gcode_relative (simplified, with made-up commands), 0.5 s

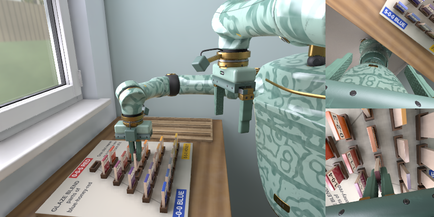R 524 -248 86, -1 0 -100, -91 41 1, 7. L 329 -15 275, 0 0 -100, -7 -100 0, 110. Base. Camera 611 428 466, -25 -92 -31, -96 28 -4

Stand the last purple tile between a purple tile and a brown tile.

T1 G91 G1 X1.0 Y1.7 Z-8.4 A-0.6 B-0.2 C-0.7 S0.4
